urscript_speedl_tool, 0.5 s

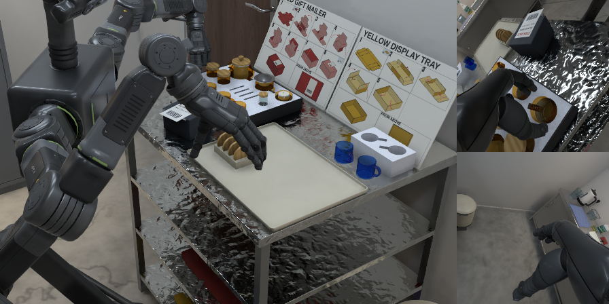R -1 621 977, 0 100 -1, 99 0 -13, 96, tips 15 -12 123, 21 106 124, 4 106 125, -13 107 122, -28 104 102. L -113 954 2048, 1 100 -1, -16 1 99, 60, tips 15 -9 124, 24 -84 125, 6 -84 126, -10 -41 64, -22 -40 57. Base. Camera 1036, 0 53 85, 100 0 0

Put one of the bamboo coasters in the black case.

speedl(in_tool([0.000, 0.001, 0.000, 0.00, 0.00, 0.00]), a=5) # right
rq_move(0) # right
set_thumb([0.000, 0.000, 0.000]) # right
set_index([0.000, 0.000, 0.000]) # right
set_middle([0.000, 0.000, 0.000]) # right
set_ring([0.000, 0.000, 0.000]) # right
set_little([0.000, 0.000, 0.000]) # right
speedl(in_tool([-0.009, -0.050, -0.039, 0.00, 0.00, -0.04]), a=5) # left
rq_move(160) # left
set_thumb([0.000, -0.027, 0.000]) # left
set_index([0.000, 0.027, 0.000]) # left
set_middle([0.000, 0.028, 0.000]) # left
set_ring([0.000, 0.000, 0.003]) # left
set_little([0.000, 0.001, 0.003]) # left
set_base([0.000, 0.000, 0.000])
